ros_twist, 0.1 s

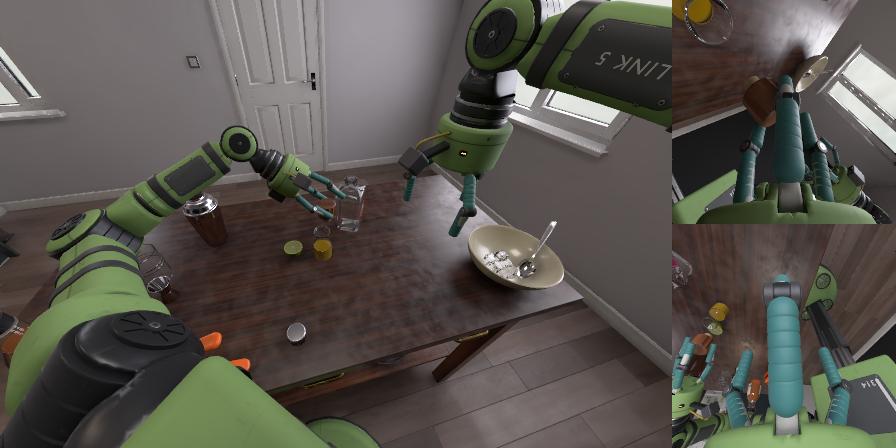R 466 43 306, 0 0 -100, 0 -100 0, 102. L 485 271 219, 42 -65 -64, 90 21 38, 50. Camera 121 43 545, 63 38 -67, 51 -86 0

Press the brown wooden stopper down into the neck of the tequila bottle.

right_twist: {linear: {x: 0.000, y: 0.000, z: 0.000}, angular: {x: 0.00, y: 0.00, z: 0.00}}
right_gripper: {position: 0.102}
left_twist: {linear: {x: 0.183, y: 0.115, z: 0.082}, angular: {x: -0.03, y: 0.03, z: 0.46}}
left_gripper: {position: 0.041}
